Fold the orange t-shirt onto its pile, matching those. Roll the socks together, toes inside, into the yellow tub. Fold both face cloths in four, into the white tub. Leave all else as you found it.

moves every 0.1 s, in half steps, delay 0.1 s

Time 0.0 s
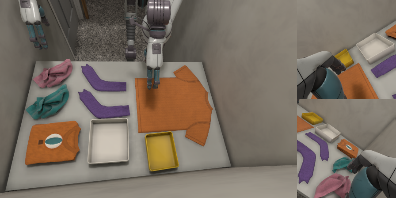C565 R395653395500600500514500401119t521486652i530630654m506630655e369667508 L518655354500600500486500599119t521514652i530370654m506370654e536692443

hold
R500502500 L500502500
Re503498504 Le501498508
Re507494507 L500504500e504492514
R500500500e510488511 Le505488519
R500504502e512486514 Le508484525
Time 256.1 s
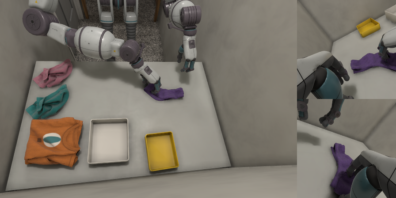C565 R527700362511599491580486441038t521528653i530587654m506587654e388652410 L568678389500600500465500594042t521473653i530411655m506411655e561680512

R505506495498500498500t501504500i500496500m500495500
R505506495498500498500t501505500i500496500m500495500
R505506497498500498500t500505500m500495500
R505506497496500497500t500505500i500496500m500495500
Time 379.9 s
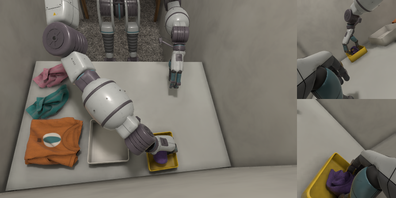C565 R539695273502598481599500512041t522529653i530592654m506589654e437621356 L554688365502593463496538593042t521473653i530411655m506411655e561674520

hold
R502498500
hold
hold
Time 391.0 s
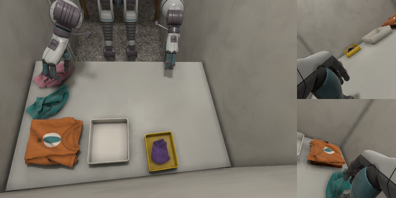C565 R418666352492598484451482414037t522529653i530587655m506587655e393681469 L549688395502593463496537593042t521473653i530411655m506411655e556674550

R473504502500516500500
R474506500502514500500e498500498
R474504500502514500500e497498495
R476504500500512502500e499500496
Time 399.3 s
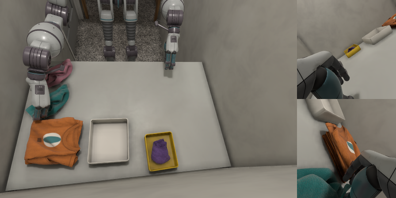C565 R392692314456586474536491407031t522533653i530583654m506584654e386677459 L549688395502593463496537593042t521473653i530411655m506411655e556674550

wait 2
Rt500502500i500498500m500497500
R502500500t500504500i500496500m500496500
Rm500496500
Rt500503500i500496500m500496500
Rt500503500i500496500m500496500
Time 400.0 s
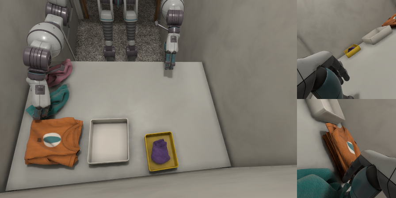C565 R392692314456586474536491407023t522536653i530579654m506580654e386677459 L549688395502593463496537593042t521473653i530411655m506411655e556674550

Ri500496500m500496500
Rt500503500i500496500m500496500
Rt500503500i500496500m500496500
Rt500503500i500496500m500496500
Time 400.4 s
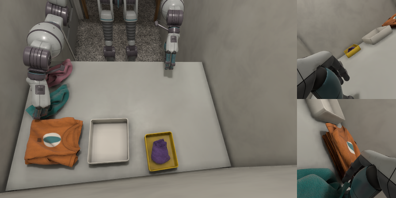C565 R392692314456586474536491407015t522539653i530574654m506575654e386677459 L549688395502593463496537593042t521473653i530411655m506411655e556674550

Rt499503500i500496500m500496500
Rt499503500i500496500m500496500
Rt500503500i500496500m500495500
Rt500503500i500495500m500495500
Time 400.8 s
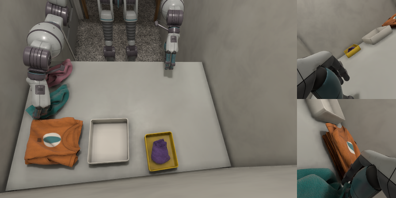C565 R392692314456586474536491407006t521543653i530569654m506570654e386677459 L549688395502593463496537593042t521473653i530411655m506411655e556674550

Rt500503500i500495500m500495500
Rt500504500i500495500m500495500
Rt500504500i500494499m500495500
Rt500505500
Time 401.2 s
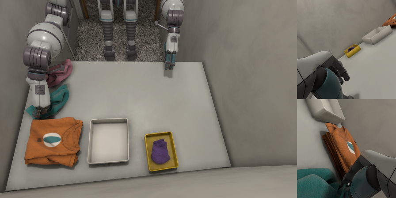C565 R392692314456586474536491407000t521545654i530565655m506563655e386677459 L549688395502593463496537593042t521473653i530411655m506411655e556674550

Rt500506498
Rt502517494i499487495m501496497
Rt503526490i499480492m501493496
Rt503530489i498478491m501492496
Rt503528489
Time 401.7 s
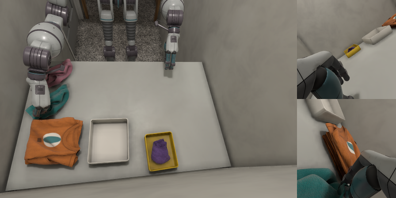C565 R392692314456586474536491407000t521547653i533564655m506558652e386677459 L549688395502593463496537593042t521473653i530411655m506411655e556674550

R502500502i492483492
Ri494482492
R502502502i492484492
Ri494483492
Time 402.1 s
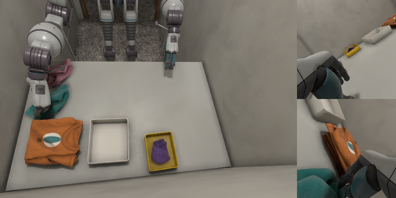C565 R393692315456586474536491407000t519550652i535561655m507558653e386677459 L549688395502593463496537593042t521473653i530411655m506411655e556674550

R502502500i497481492
R502500500
hold
R502500500
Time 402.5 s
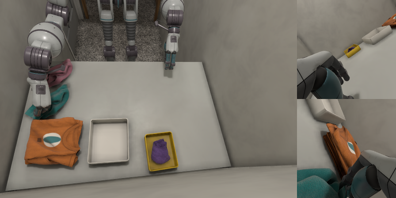C565 R393692315456586474536491407000t518550652i532561655m507559653e386677459 L549688395502593463496537593042t521473653i530411655m506411655e556674550

hold
hold
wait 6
R504494503
R506486503
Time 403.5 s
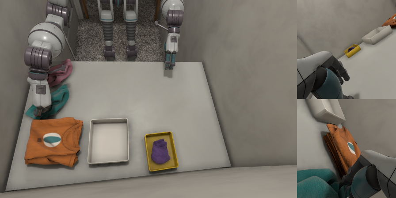C565 R393692315456586474536491407000t518550652i533561655m507559653e386677459 L549688395502593463496537593042t521473653i530411655m506411655e556674550

R510480503
R509474505e509502495
R513470506
R513466506
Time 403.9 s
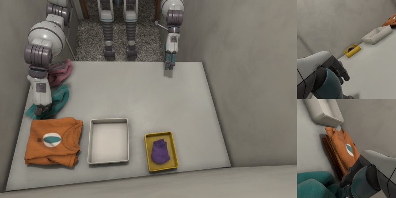C565 R394689315456586474536491407000t518550652i533561655m507559653e387677459 L549688395502593463496537593042t521473653i530411655m506411655e556674550

R513468506
R511472506
R510478503
R508482501
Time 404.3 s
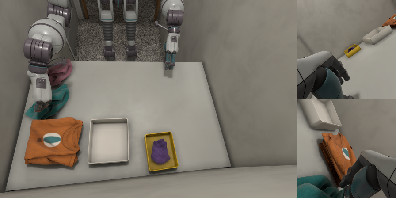C565 R397682317456586474536491407000t518550652i533561655m507559653e388677457 L549688395502593463496537593042t521473653i530411655m506411655e556674550

hold
R502496500
hold
hold
R504490503498498498500
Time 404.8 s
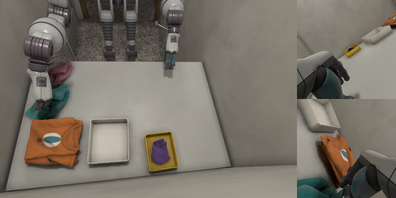C565 R398680317456586474536491407000t518550652i533561655m507559653e388677456 L549688395502593463496537593042t521473653i530411655m506411655e556674550

R509482505497498495500
R511474506495498493500
R513476506495498493500
R513472506493496493500
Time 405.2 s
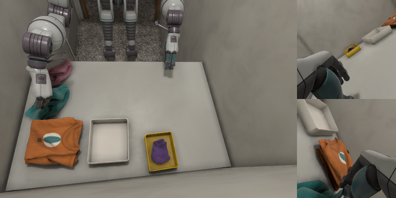C565 R400676318459587471537487408000t518550652i533561655m507559653e388677457 L549688395502593463496537593042t521473653i530411655m506411655e557674550

R515472508493496493500
R517468509493498493500
R521466509493498493500
R523464511491496491500
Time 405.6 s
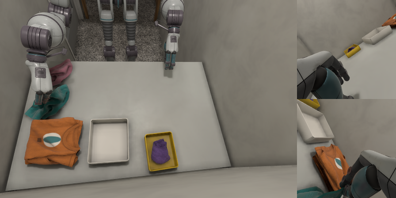C565 R404670320464587466538481410000t518550652i533561655m507559653e389678458 L549688395502593463496537593042t521473653i530411655m506411655e557674550

R525460512490494488500
R526458512490494488500
R533454511490496488500
R535452511490496488500
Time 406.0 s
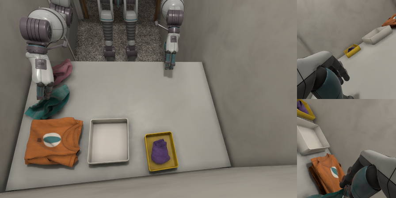C565 R409662322472587459540472413000t518550652i533561655m507559653e390679460 L549688395502593463496537593042t521473653i530411655m506411655e557674550

R539450510488496486500
R541450510488496486500
R545448513490498484500
R547446513490498484500e503498492
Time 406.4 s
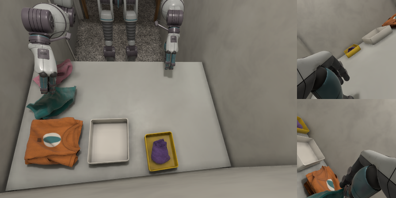C565 R417653323480585452539462416000t518550652i533561655m507559653e393680461 L549688395502593463496537593042t521473653i530411655m506411655e557674550

R551446512490498484500e493496493
R553450512490498484500
R553452512490498484500
R555454512490498484500e503500492
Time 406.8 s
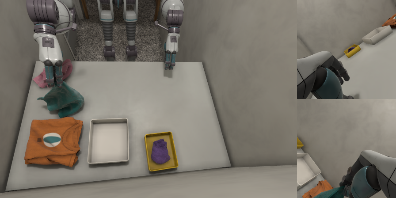C565 R429640326491583445535451420000t518550652i533561655m507559653e395679459 L549688395502593463496537593042t521473653i530411655m506411655e556674550

R555456510490498484500e493496491
R551460510492498487500e496496489
R551464510492498489500e492494485
R551468508495500491500e501494482
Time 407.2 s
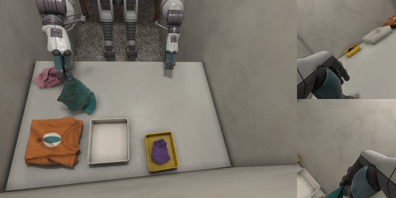C565 R439632328499581441531444423000t518550652i533562655m507559653e397679457 L549688395502593463496537593042t521473653i530411655m506411655e556674550

R549470507497500493500e519498483
R549470507497500493500e515494480
R547478507497500493500e495494479
R540478506497500493500e501494480
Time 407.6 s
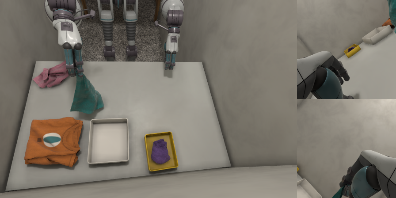C565 R451625330504579438527440425000t518550652i533562655m507559653e399678453 L549688395502593463496537593042t521473653i530411655m506411655e556674550

R536482505e516498486
R536482505499500496500e506494485
R534484505497500495500e487490480
R529488506e490494484
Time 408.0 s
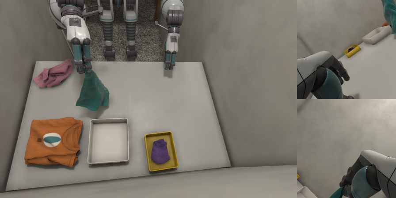C565 R457622331506578437526438426000t518550652i533562655m507559653e400677449 L549688395502593463496537593042t521473653i530411655m506411655e556674550

R525490506499500496500e510498489
R526486504e521500493
R524492504498500498500e523502497
R516496502
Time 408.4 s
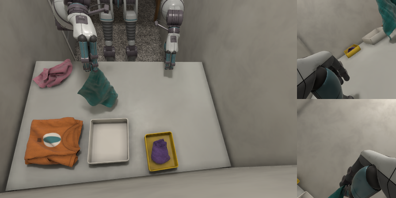C565 R463619332508577436524436426000t518550652i533562655m507559653e400676447 L549688395502593463496537593042t521473653i530411655m506411655e556674550

R506498501
hold
hold
hold
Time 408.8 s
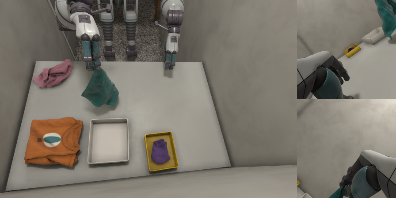C565 R465619332508576436523436427000t518550652i533562655m507559653e403676447 L549688395502593463496537593042t521473653i530411655m506411655e557674550

hold
hold
hold
hold
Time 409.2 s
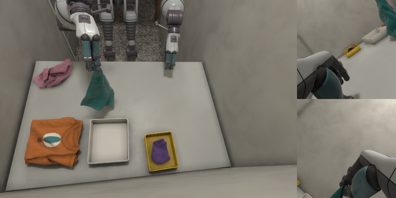C565 R465619332508576436523436427000t518550652i533562655m507559653e403676447 L549688395502593463496537593042t521473653i530411655m506411655e557674550

hold
hold
hold
hold
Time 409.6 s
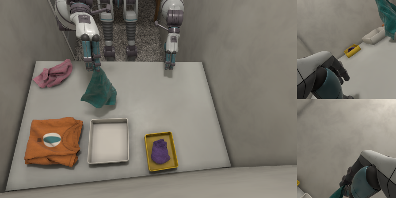C565 R465619332508576436523436427000t518550652i533562655m507559653e403676447 L549688395502593463496537593042t521473653i530411655m506411655e557674550

hold
hold
hold
hold
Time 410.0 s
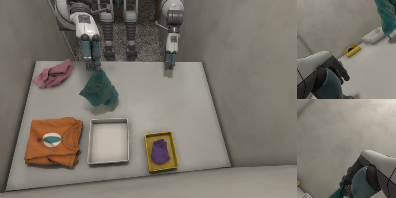C565 R465619332508576436523436427000t518550652i533562655m507559653e403676447 L549688395502593463496537593042t521473653i530411655m506411655e557674550

hold
hold
hold
hold
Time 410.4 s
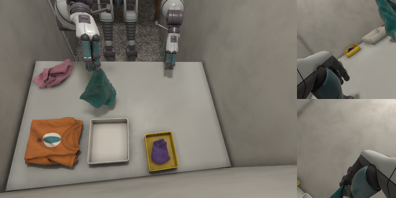C565 R465619332508576436523436427000t518550652i533562655m507559653e403676447 L549688395502593463496537593042t521473653i530411655m506411655e557674550

hold
hold
hold
hold
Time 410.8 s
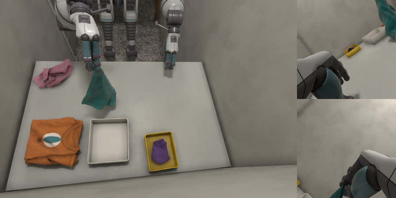C565 R465619332508576436523436427000t518550652i533562655m507559653e403676447 L549688395502593463496537593042t521473653i530411655m506411655e557674550

hold
hold
hold
hold
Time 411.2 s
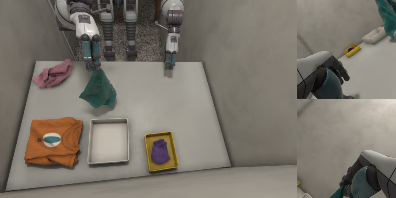C565 R465619332508576436523436427000t518550652i533562655m507559653e403676447 L549688395502593463496537593042t521473653i530411655m506411655e557674550

hold
hold
hold
hold
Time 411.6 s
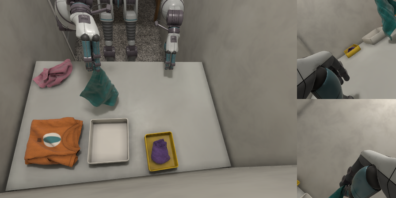C565 R465619332508576436523436427000t518550652i533562655m507559653e403676447 L549688395502593463496537593042t521473653i530411655m506411655e557674550

hold
hold
hold
hold
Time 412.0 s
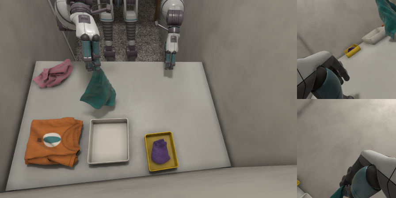C565 R465619332508576436523436427000t518550652i533562655m507559653e403676447 L549688395502593463496537593042t521473653i530411655m506411655e557674550

hold
hold
hold
hold
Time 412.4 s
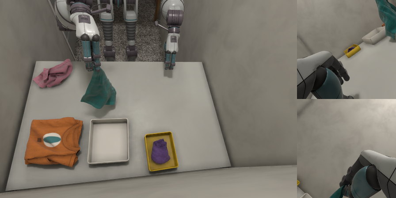C565 R465619332508576436523436427000t518550652i533562655m507559653e403676447 L549688395502593463496537593042t521473653i530411655m506411655e557674550

hold
hold
hold
hold
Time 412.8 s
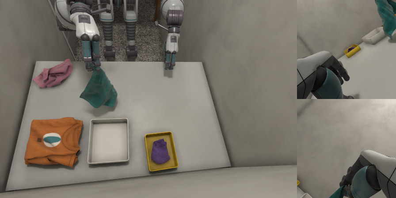C565 R465619332508576436523436427000t518550652i533562655m507559653e403676447 L549688395502593463496537593042t521473653i530411655m506411655e557674550

hold
hold
hold
hold
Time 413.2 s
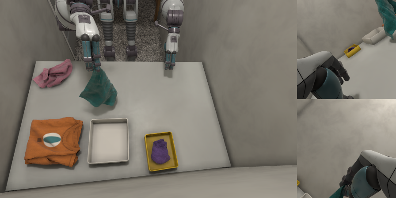C565 R465619332508576436523436427000t518550652i533562655m507559653e403676447 L549688395502593463496537593042t521473653i530411655m506411655e557674550

hold
hold
hold
hold
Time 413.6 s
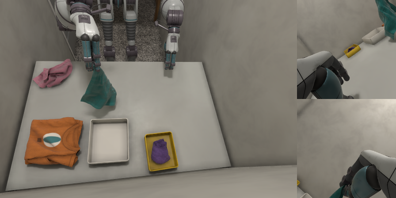C565 R465619332508576436523436427000t518550652i533562655m507559653e403676447 L549688395502593463496537593042t521473653i530411655m506411655e557674550

hold
hold
hold
hold
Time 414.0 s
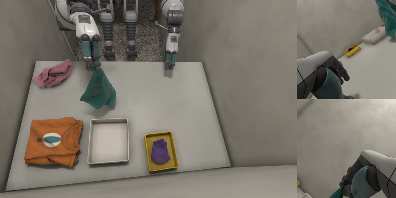C565 R465619332508576436523436427000t518550652i533562655m507559653e403676447 L549688395502593463496537593042t521473653i530411655m506411655e557674550

hold
hold
hold
hold
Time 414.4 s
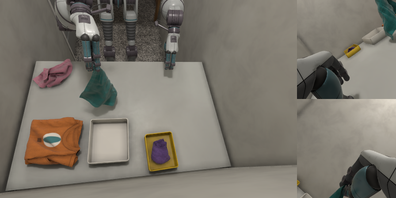C565 R465619332508576436523436427000t518550652i533562655m507559653e403676447 L549688395502593463496537593042t521473653i530411655m506411655e557674550

hold
hold
hold
hold
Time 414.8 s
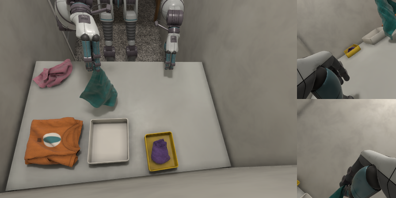C565 R465619332508576436523436427000t518550652i533562655m507559653e403676447 L549688395502593463496537593042t521473653i530411655m506411655e557674550

hold
hold
R508500501500498500500e489496492
R518500501500496500500e482492487
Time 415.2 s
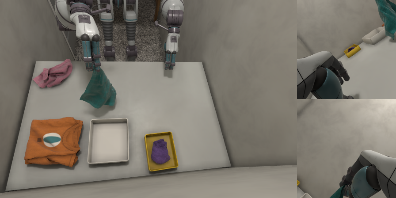C565 R465619332508576436524436427000t518550652i533562655m507559653e403676447 L549688395502593463496537593042t521473653i530411655m506411655e557674550

R524500500500494500500e490492486
R526500500500494498500e503496490
R530502501500494498500e505496491
R536500501500492500500e493490483
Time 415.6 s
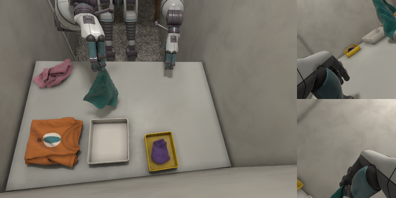C565 R470619332511576436526436428000t518550652i533562655m507559653e401675444 L549688395502593463496537593042t521473653i530411655m506411655e556674550

R542498502500490500500e493488479
R544500501500490500500e505492483
R550502502500490498500e516496486
R554498502500488500500e520494485
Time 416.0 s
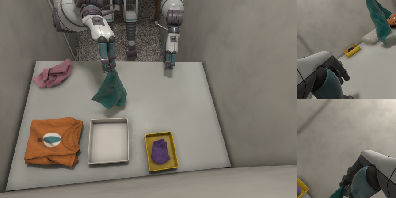C565 R479619332514576437531436430000t518550652i533562655m507559653e401673441 L549688395502593463496537593042t521473653i530411655m506411655e556674550

R558500503500488500500e521494483
R561500501500488500500e506486475
R562500501500486498500e491480464
R561498499500486498500e492478462
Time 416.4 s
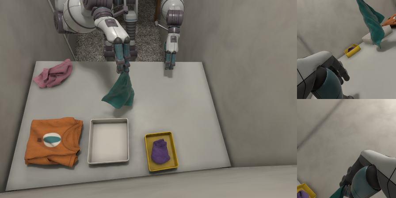C565 R490619333519576438536436432000t519550652i533561655m507559653e404672437 L549688395502593463496537593042t521473653i530411655m506411655e556674550

R559502501500488500500e506486473
R556500502500488500500
R554500502500488498500
R548500501500488498500e504486476
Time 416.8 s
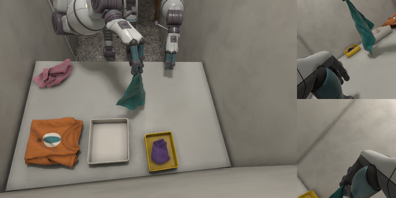C565 R504619333525576440542436436000t519550652i533561655m507559653e405668431 L549688395502593463496537593042t521473653i530411655m506411655e556674550

R542500500500490500500e496482471
R534498501500492500500e489478468
R532500501500492498500e493482477
R528498500500494498500
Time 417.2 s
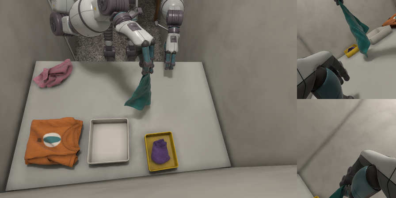C565 R512619333528577442546436438000t519550652i533561655m507559653e406665426 L549688395502593463496537593042t521473653i530411655m506411655e556674550

R526500502500494500500
R522500501
R512500500500496500500
hold
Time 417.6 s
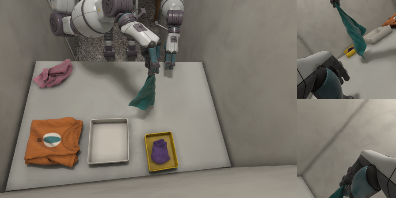C565 R518619334530576443548436440000t519550652i533561655m507559653e407664423 L549688395502593463496537593042t521473653i530411655m506411655e556674550

hold
hold
hold
hold
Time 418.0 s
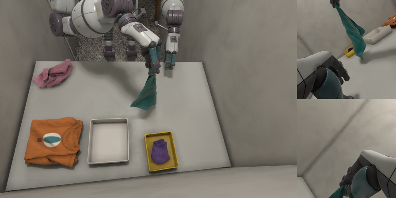C565 R518619334531576443548436440000t519550652i533561655m507559653e407663423 L549688395502593463496537593042t521473653i530411655m506411655e556674550

hold
hold
hold
hold
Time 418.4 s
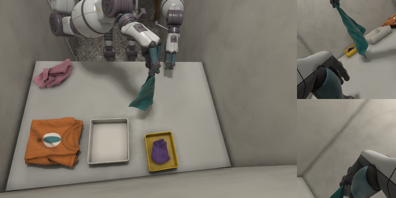C565 R518619334531576443548436440000t519550652i533561655m507559653e407663423 L549688395502593463496537593042t521473653i530411655m506411655e557674550

hold
hold
hold
hold
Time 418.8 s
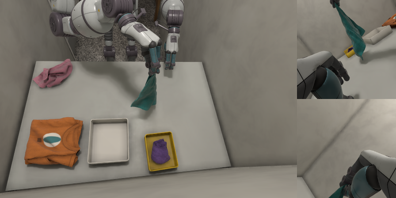C565 R518619334531576443548436440000t519550652i533561655m507559653e407663423 L549688395502593463496537593042t521473653i530411655m506411655e557674550

hold
hold
hold
hold
